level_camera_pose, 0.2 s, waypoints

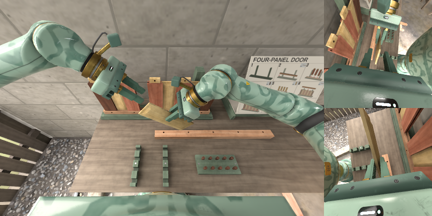R 28 360 244, -60 80 0, 0 0 100, 13. L -70 249 251, 70 71 0, 0 1 -100, 32. Base. Head 0 51. Camera 603, 0 78 62, 100 0 0
R507590311440580500500500600013 L483562313570571500500501400032 B500500500 E500500

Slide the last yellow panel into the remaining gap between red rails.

R511585312431572500500500600000 L482562313571571500500501400032 E499499
